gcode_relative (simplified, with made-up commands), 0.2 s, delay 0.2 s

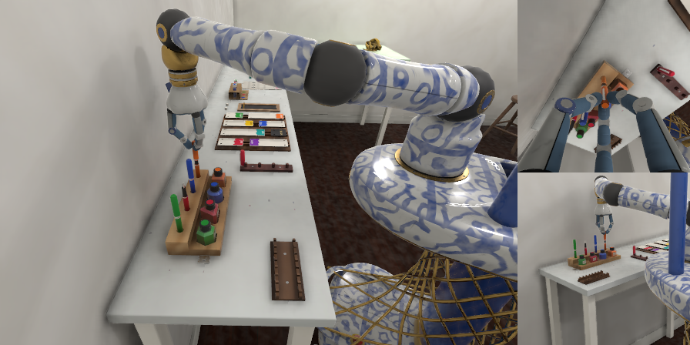R 598 213 141, -1 -2 -100, -84 -54 2, 8, tips 0 -10 146, 11 7 146, -10 6 146. Base. Camera 193 695 471, 35 -75 -56, -90 -43 2

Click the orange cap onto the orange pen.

G91 G1 X0.3 Y-0.8 Z-4.1 A0.0 B0.0 C0.0 S0.0
